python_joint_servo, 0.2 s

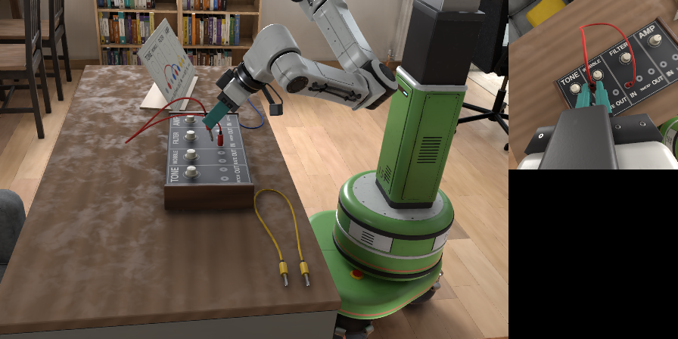R joints -117 58 70 97 -87 -88 49, 607 392 172, 56 -22 -80, -37 -93 0, 13. Torso joints 408. Base. Camera 667 1435 655, -13 -85 -50, -99 12 6
arm.servo_j([-2.048, 1.007, 1.215, 1.696, -1.524, -1.530, 0.859])
arm.gripper.move(0.013)
torso.move(0.408)
base.move(0.000, 0.000, 0.000)

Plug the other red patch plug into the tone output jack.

arm.servo_j([-2.188, 0.884, 1.206, 1.749, -1.465, -1.442, 0.805])
arm.gripper.move(0.000)
